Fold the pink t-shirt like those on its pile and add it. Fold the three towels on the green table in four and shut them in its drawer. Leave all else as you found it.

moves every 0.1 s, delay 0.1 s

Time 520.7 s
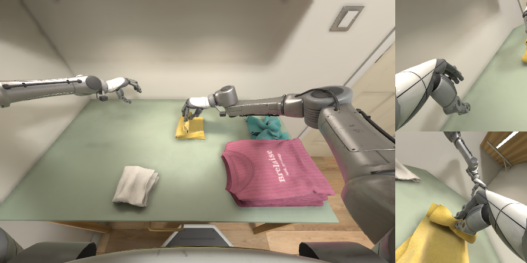C549 R484618382450587501413450502000t517541634i527555636m502555637r489551631e591561328 L409604411523591533448541425062t512488634i525410636m506410635r489410631e360534298 E500549

R515513498500500506500t505536482
R512510499500500505500t505536482
R508507499500500503500t505536482
R504504499t505536482
Rt505536482
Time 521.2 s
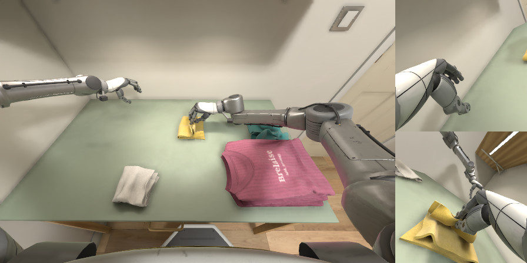C549 R489624382444583501417444502000t517542634i527555636m507555637r489551631e594569324 L409604411523591533448541425062t512488634i525410636m506410635r489410631e360534298 E500549

R501499499t505536482
Rt505536482
Rt505536482
Rt505536482
Rt505536482
R502498499t503527488i494484493m499492495r500505501
R503497499t500505497i498503499m500508498r500515501
R504497499501500499500t497485500i500521501m500517499r500528502
R504497498500500498500t497480500i500519500m500520499r500520500
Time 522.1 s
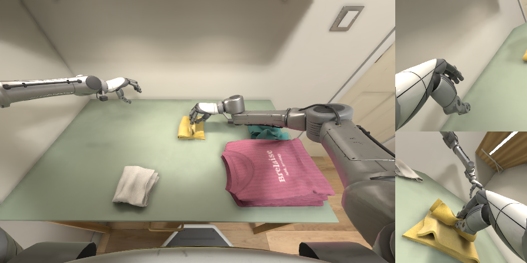C549 R490624382444583501417444502000t517542634i524558637m506557637r489557632e595568324 L409604411523591533448541425062t512488634i525410636m506410635r489410631e360534298 E500549

R503497498500500498500t496477500i499520498m500519499r500509499
R503497499500499498500t498490500i499508498m500510499r500504498
R503497499t500498500m500503500
R504496499500500498500i500499500
R504496499
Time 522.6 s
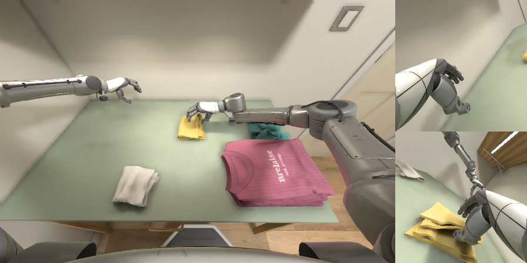C549 R491623382446584501416446501043t514521634i524580635m506580635r489578631e595565325 L409604411523591533448541425062t512488634i525410636m506410635r489410631e360534298 E500549

R504496499500500498500m500499500
R504497499
R503497499500500498500
R503497499
R503497499500500499500
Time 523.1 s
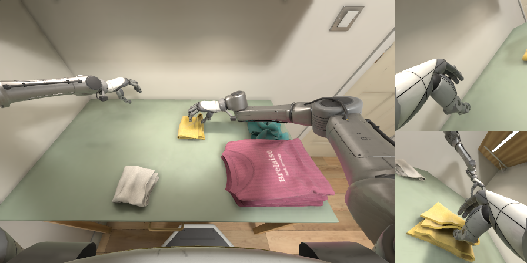C549 R493622382450586501414450502040t514522634i524579635m506579635r489579631e596562325 L409604411523591533448541425062t512488634i525410636m506410635r489410631e360534298 E500549

R503498499500500499500
hold
hold
hold
hold
R501494498500500498500t500497500i500503500m500503500r500503500
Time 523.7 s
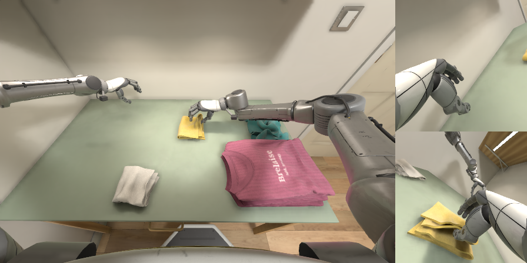C549 R494621382451587501413451502040t514522634i524579635m506579635r489579631e597561325 L409604411523591533448541425062t512488634i525410636m506410635r489410631e360534298 E500549

R500488498500500495500t499494500i500507500m500507500r500507500
R499483498500500492500t498491500i500510500m500510500r500510500
R499481498500500490500t499492500m500508500r500508500
R498484497500500488500
R496488496500500487500
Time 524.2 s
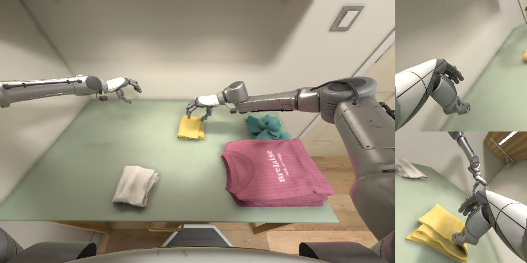C549 R494614381464593501407464502060t512513634i524589635m507589635r488590631e594546328 L409604411523591533448541425062t512488634i525410636m506410635r489410631e360534298 E500549

R492492495500500486500
R488494495500500486500
R485496494500500487500
R485497494500500489500
R487497495500500492500
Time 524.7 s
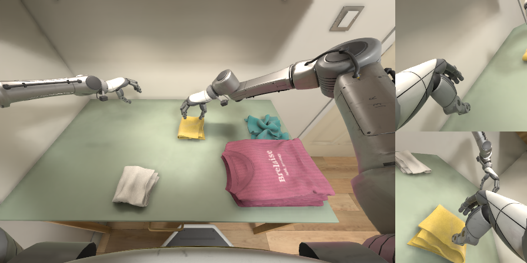C549 R488613379487599500401487502061t512512634i524589635m507590635r488590631e581529333 L409604411523591533448541425062t512488634i525410636m506410635r489410631e361534298 E500549

R491498496500500494500
hold
hold
R501498499
hold
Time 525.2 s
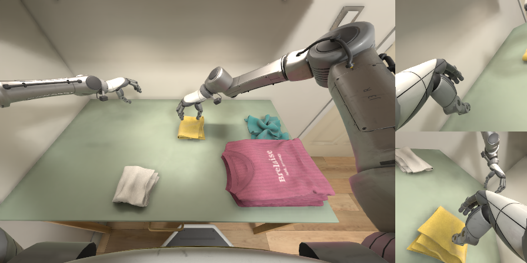C549 R486612378492600500400492502061t512512634i524589635m507590635r488590631e576525333 L409604411523591533448541425062t512488634i525410636m506410635r489410631e361534298 E500549

hold
hold
R500500499
hold
R500499499
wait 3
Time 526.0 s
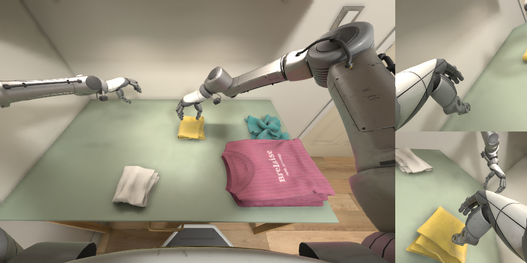C549 R485612378492600500400492502061t512512634i524589635m507590635r488590631e576525334 L409604411523591533448541425062t512488634i525410636m506410635r489410631e361534298 E500549

R500501495
R499504491500500499500
R498507487500500498500
R498510486500500497500
R498513486500500497500
R498515487500499498500
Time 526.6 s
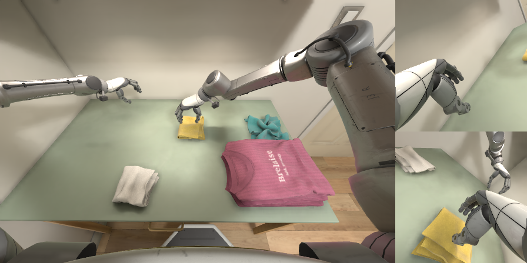C549 R484616373495600500400495502061t512512634i524589635m507590635r488590631e574524334 L409604411523591533448541425062t512488634i525410636m506410635r489410631e361534298 E500549

R499516489500499498500
R500518491500500498500
R500517494
R500515497500500499500
R500511498
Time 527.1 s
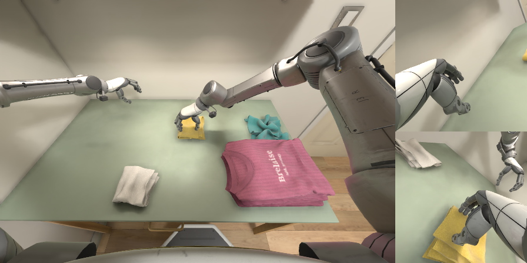C549 R484625369498600500400498502061t512512634i524589635m507590635r488590631e572529335 L409604411523591533448541425062t512488634i525410636m506410635r489410631e361534298 E500549

R501508498
hold
Ri501501500
hold
hold
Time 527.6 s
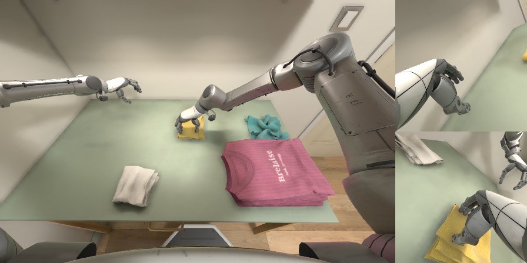C549 R484628369499600500400499502061t512512634i525590635m507589635r488590631e572530335 L409604411523591533448541425062t512488634i525410636m506410635r489410631e361534298 E500549

R501501494i500500501m500501500
R501501488
R501500481
R501500475
R501500471
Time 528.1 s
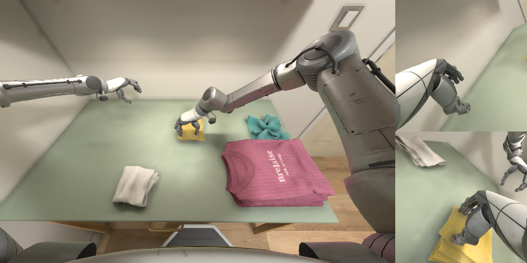C549 R484628364499600500400499502061t512512634i525589636m507590635r488590631e573529335 L409604411523591533448541425062t512488634i525410636m506410635r489410631e361534298 E500549

R501500469
R501500469
R501500468t500499500
R501500468i501501500
R501500468i501501499m500501501
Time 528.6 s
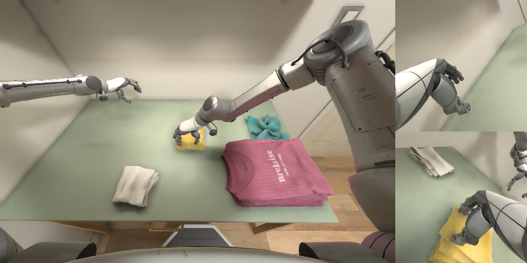C549 R484628347499600501400499502061t512512634i525589636m507590635r488590631e575524334 L409604411523591533448541425062t512488634i525410636m506410635r489410631e361534298 E500549

R501500468
R501500468
R501500468m500501500
R500500469
R500500469
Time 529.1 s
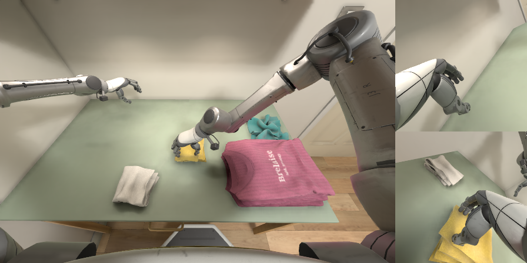C549 R484628332499600501400499502061t512512634i525590635m506590636r488590631e574520333 L409604411523591533448541425062t512488634i525410636m506410635r489410631e361534298 E500549

R501500468
R501500468
R501500468
R501500469
R501500469e488498502
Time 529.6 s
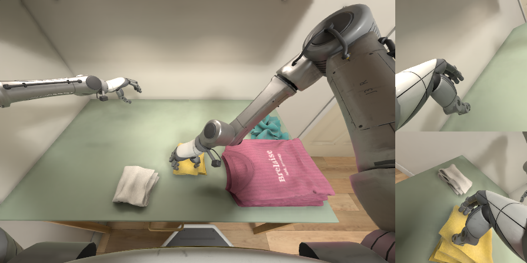C549 R484628318499600500400499502061t512512634i525590635m506590636r488590631e571519333 L409604411523591533448541425062t512488634i525410636m506410635r489410631e361534298 E500549

R500500471t500499500i500501501
R500500475
R501500481
R501500486
R501500492
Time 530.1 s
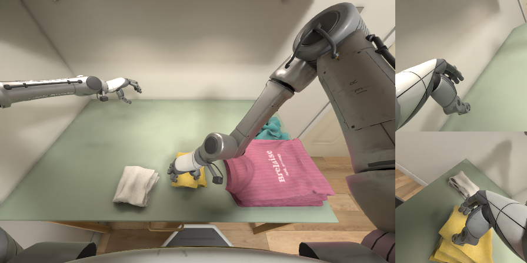C549 R484628306499600500400499502061t512512634i525590636m506590636r488590631e566518334 L409604411523591533448541425062t512488634i525410636m506410635r489410631e361535298 E500549

Ri500500499
Rt500498500
Rm500500499
R501499499
R501493499i500500501
R501486499m501500500
R501479499500501501500
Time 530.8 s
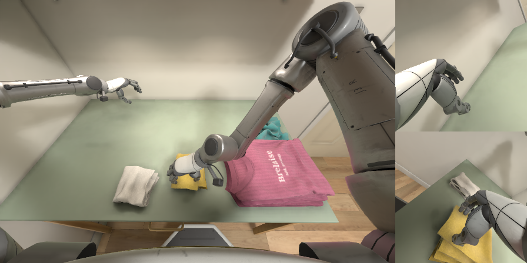C549 R484627305499600500400499502062t512512634i525590635m506590635r488590631e565517334 L409604411523591533448541425062t512488634i525410636m506410635r489410631e361534298 E500549

R501474500500502501500t500501500m500500501
R503472504501504503500
R505472509501507504500e521482490
R508473514500508505500e528485489
R509474519501507505500
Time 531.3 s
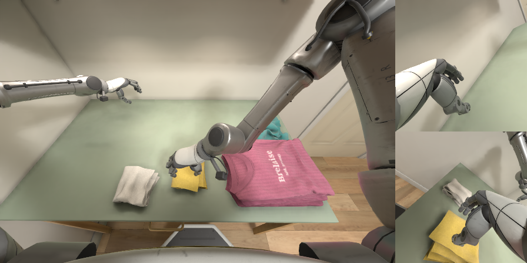C549 R485613308494600501401494509062t512512634i525590636m507590636r488590631e574505329 L409604411523591533448541425062t512488634i525410636m506410635r489410631e361534298 E500549

R512477525501507505500
R514479529501508505500
R514482530500507504500
R513486529500506504500
R510490524501505503500
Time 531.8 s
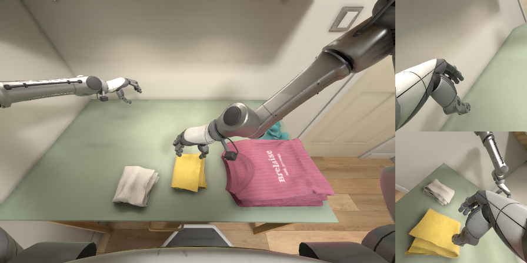C549 R490602322486599503403486522062t512512634i525590636m507590636r488590631e592503322 L409604411523591533448541425062t512488634i525410636m506410635r489410631e360535298 E500549

R508494517501503502500
R505497509
hold
hold
hold
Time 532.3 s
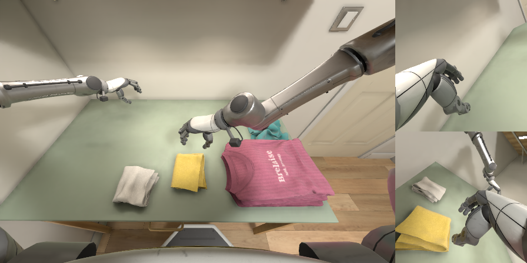C549 R493600329484599504405484525062t512512634i525590636m507590636r488590631e596504320 L409604411523591533448541425062t512488634i525410636m506410635r489410631e361535298 E500549

B500496500
B500484500
B499468499
B499455499
B499449498
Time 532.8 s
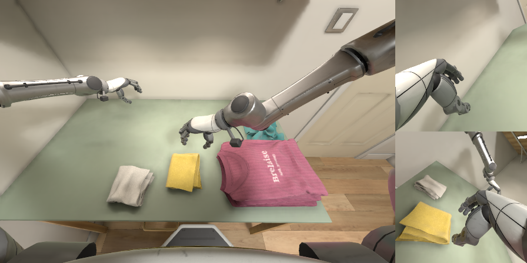C549 R494600329484599504405484525062t512512634i525590636m507590636r488590631e598504320 L410604411524591533448541425062t512488634i525410636m506410635r489410631e362534299 E500549

B499450498
B499460499
B500475500
hold
hold
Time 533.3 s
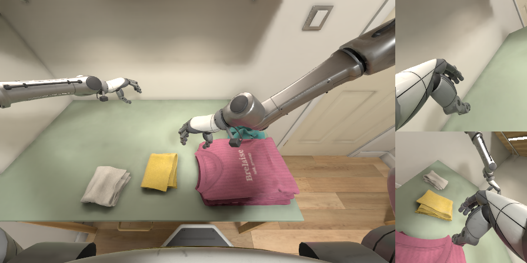C549 R492600329484599504405483525062t512512634i525590636m507590636r488590631e594504320 L408604411523591533448540425062t512488634i525410636m506410635r489410631e359535298 E500549

R497499499
hold
hold
hold
hold
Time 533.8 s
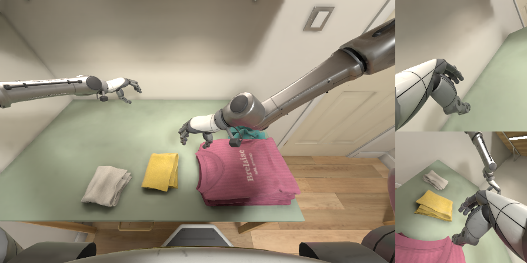C549 R493600329484599504405483525062t512512634i525590636m507590636r488590631e596504320 L409604411523591533448541425062t512488634i525410636m506410635r489410631e360535298 E500549

hold
hold
hold
hold
Le500507501
Le497516497
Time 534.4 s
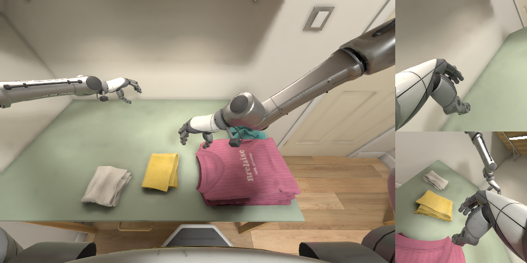C549 R493600329484599504405484525062t512512634i525590636m507590636r488590631e596504320 L409604411523591533448541425062t512488634i525410636m506410635r489410631e360535298 E500549

Le496522497
Re500502501 Le496524496
Le497526495
Le498529496
Le499531496
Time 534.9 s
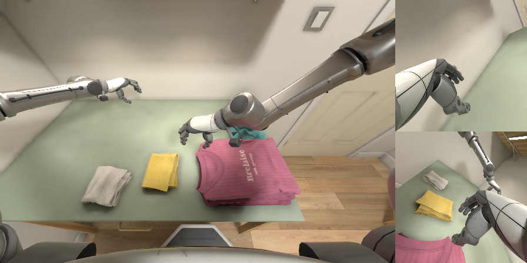C549 R493600329484599504405483525062t512512634i525590636m507590636r488590631e596504320 L409604411523591533448540425062t512488634i525410636m506410635r489410631e358543295 E500549

Ri500501500 Lt500499501e501531498
R503499501500501500500t501504500i500497500m500496500r500496500 L507500497i500501500m500501500r500501500e502526499
R507496505500502500500t501505500m500495500r500495500 L515498496500500500500t500499500
R512494509500504501500t501505500i500496500m500495500r500495500 L526498494499499501500
R517493512501505501500t501504500i500496500m500496500r500496500 L535498493498499502500
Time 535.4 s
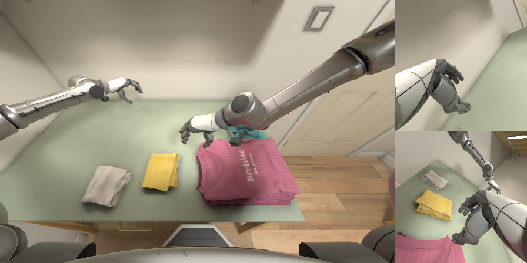C549 R494600330484599504405484527057t513515634i525588636m506587636r489587631e597504319 L412604411523591533448540425060t512487634i525411636m506411635r489410631e358556293 E500549

R520492515501506501500t500501500i500499500m500499500 L542498491498499502500
R522492518500506501500t501510499i500494499m500496499r500499500 L545499491498499502500
R524493520500507501500t500501500i500497500m500499500 L545499491498499501500
R526494519501507501500t500505499i500495499m500497499 L546499491498499501500
R527495519501507501500t499496500i500501500m500501500 L546498491497499502500
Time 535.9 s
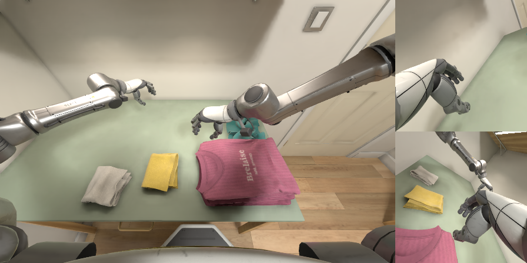C549 R505596340483598507409481538044t514522634i525582636m506582635r489583631e609504311 L434604406519594529448535422060t512487634i525411636m506411635r489410631e364565299 E500549

R528495520501507501500i500501500 L546499491497499502500
R528496521500507500500 L545498492498499502500
R529497521500507500500 L545499493498499502500
R529498522501508500500 L544499493498499502500
R530499522501508500500 L544499493497499501500
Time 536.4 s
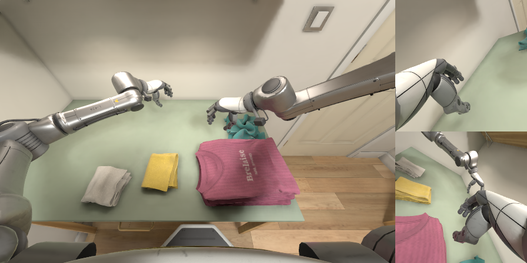C549 R518594350483598510414480548048t513519634i525583635m506583635r489583631e617505305 L455604403516595525449530419060t512487634i525411636m506411635r489410631e372571306 E500549

R532500522500508500500 L543499493497498501500e528506521
R534501522500509500500 L542500493498498502500e529505520
R535502523500509499500 L542501494498498502500
R536503525500510499500 L542502494498499501500
R537504525499510499500 L542502495498499501500
